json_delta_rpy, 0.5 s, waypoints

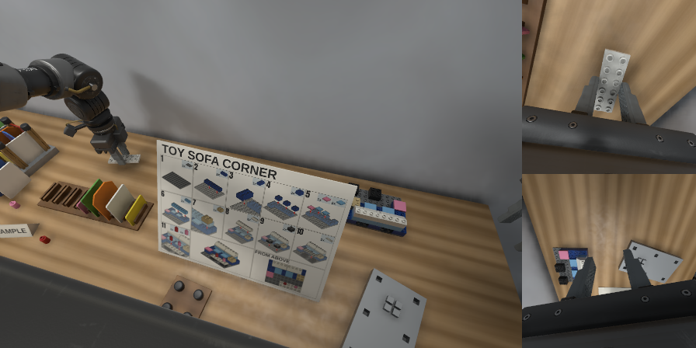R 420 -359 242, 0 0 -100, -97 -22 0, 42. L 530 587 44, 0 0 -100, 96 30 0, 31. Base. Head 15 52. Camera 123 20 645, 60 16 -79, 26 -97 0

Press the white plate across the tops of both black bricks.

{"right": {"position": {"x": -0.1, "y": -0.5, "z": -0.1}}, "left": {"position": {"x": 43.2, "y": -165.5, "z": 80.5}, "rotation": {"roll": 0.2, "pitch": 0.0, "yaw": -21.4}, "grip": 0.00}, "base": {"forward": -0.1, "left": 0.0, "turn_left": 0.0}}
